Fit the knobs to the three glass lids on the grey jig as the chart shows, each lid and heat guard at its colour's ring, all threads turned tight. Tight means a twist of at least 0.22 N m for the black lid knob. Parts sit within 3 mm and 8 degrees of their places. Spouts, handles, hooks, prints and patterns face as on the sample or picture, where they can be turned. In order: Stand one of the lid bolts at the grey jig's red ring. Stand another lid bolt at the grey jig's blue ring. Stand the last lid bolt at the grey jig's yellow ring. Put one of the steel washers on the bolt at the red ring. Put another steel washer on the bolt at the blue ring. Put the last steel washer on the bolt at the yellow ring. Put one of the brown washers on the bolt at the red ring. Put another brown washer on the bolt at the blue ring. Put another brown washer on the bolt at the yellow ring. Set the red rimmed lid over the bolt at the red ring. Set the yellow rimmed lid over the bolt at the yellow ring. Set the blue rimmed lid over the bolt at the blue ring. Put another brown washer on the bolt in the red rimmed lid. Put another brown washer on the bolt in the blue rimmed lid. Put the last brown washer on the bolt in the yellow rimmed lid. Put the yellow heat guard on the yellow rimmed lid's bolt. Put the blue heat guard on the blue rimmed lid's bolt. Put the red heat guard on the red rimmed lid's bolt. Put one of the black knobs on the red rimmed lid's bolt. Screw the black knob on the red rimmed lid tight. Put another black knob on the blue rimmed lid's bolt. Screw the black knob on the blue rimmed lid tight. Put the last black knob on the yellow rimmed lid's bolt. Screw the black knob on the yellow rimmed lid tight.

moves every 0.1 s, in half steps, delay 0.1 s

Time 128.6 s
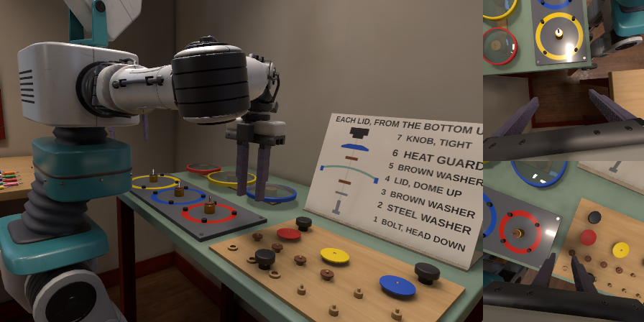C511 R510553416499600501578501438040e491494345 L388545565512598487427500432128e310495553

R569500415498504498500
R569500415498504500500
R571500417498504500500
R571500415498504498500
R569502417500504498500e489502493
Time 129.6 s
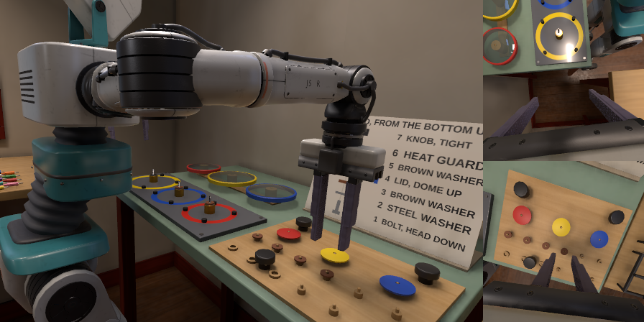C511 R542560377499600501574501433040e479494337 L388545565512598487427500432128e310495553

R500520500
hold
hold
hold
R500512502
R500526502
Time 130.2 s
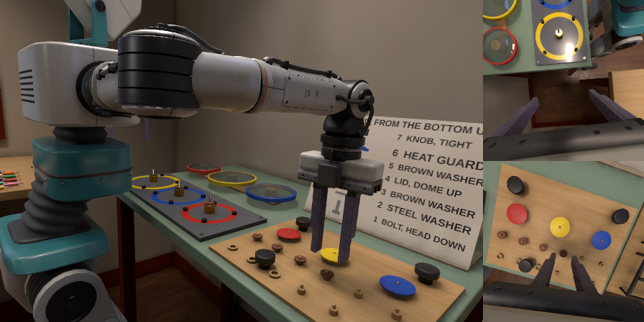C511 R542564376500600500574500433040e479493337 L388545565512598487427500432128e310495553

R500536502
R500536500
R500530500
R500520500
R502510500
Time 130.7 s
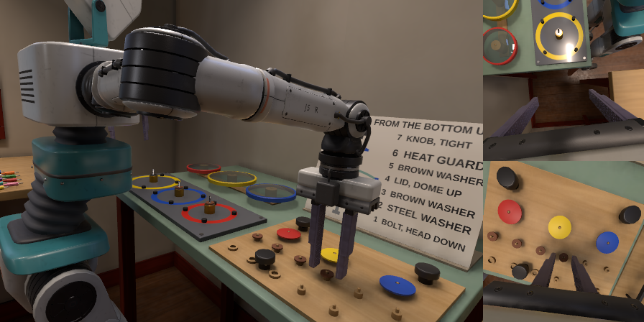C511 R542572377499600500574501433040e480493337 L388545565512598487427500432128e310495553

hold
hold
R498500500500502500480
hold
R500500500500500500500
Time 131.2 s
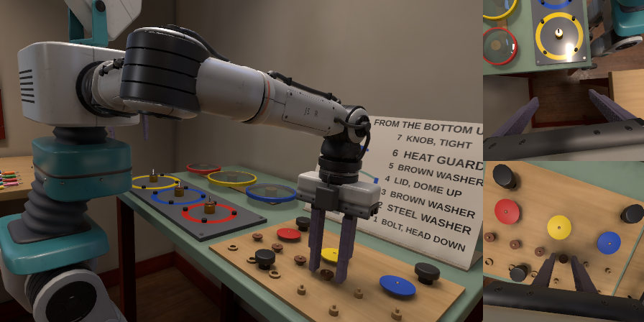C511 R542574377500600500574501433040e480493337 L388545565512598487427500432128e310495553

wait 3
R500500500500500500496
hold
hold
R500486500
R500468500
R500442500
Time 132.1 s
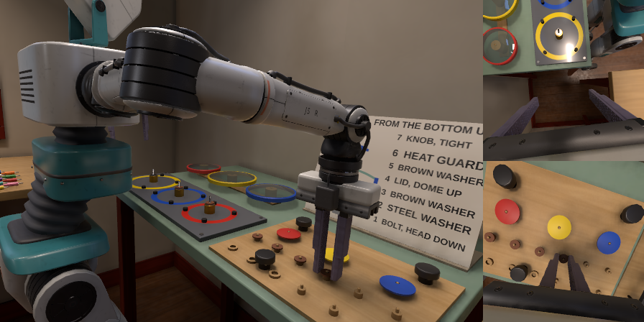C511 R542572377500600500574500433023e479493337 L388545565512599487427500432128e310495553

R496422504
R482416521
R467426542e502510500
R449456562500498502500e504506502
R438486577500496502500e511502507
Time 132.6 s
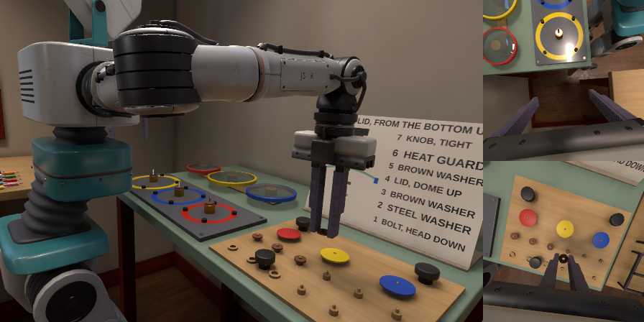C511 R539554381500600500574500433023e478494336 L388545565512599487427500432128e310495553

R433500583500496502500e515502509
R433502585
R431502585502496502500
R433502585
R433502583
